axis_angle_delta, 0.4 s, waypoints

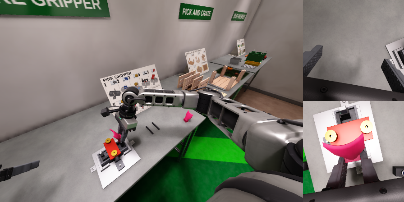R 423 -27 109, -8 37 -93, 98 21 0, 25. L 410 296 176, 55 -20 -81, -34 -94 0, 110. Base. Camera 118 -37 525, 71 -34 -61, -43 -90 0

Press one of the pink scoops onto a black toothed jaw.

right position: 0.1 0.1 -0.5; rotation: -0.01 0.02 1.00 1.5; gripper: 0.0
left position: 0.0 0.0 0.0
base: 0.0 0.0 0.0
